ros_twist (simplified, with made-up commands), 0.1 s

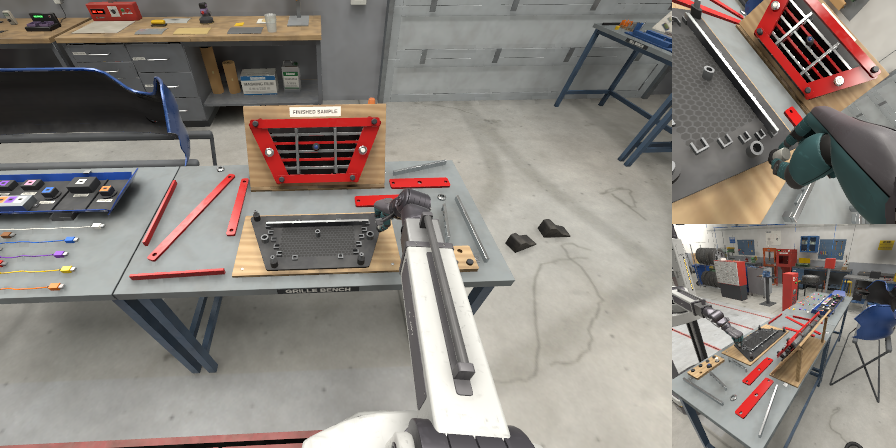R 697 -18 80, 4 -1 -100, 95 30 3, 0, tips 15 36 122, 16 63 122, 7 33 70, -8 28 65, -17 31 57. Base. Head -3 47. Camera 34 167 803, 68 -4 -73, -5 -100 0

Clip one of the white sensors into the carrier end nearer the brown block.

twist: {linear: {x: 0.021, y: 0.061, z: -0.071}, angular: {x: 0.01, y: -0.03, z: 0.06}}
gripper: {position: 0.000}
thumb: {thumb_x: 0.000, thumb_y: 0.000, thumb_z: 0.000}
index: {index_x: 0.000, index_y: 0.000, index_z: 0.000}
middle: {middle_x: 0.000, middle_y: 0.000, middle_z: 0.000}
ring: {ring_x: 0.000, ring_y: 0.000, ring_z: 0.000}
little: {little_x: 0.000, little_y: 0.000, little_z: 0.000}
cmd_vel: {linear: {x: 0.000, y: 0.000}, angular: {z: 0.00}}
head: {pan: 0.00, tilt: 0.00}
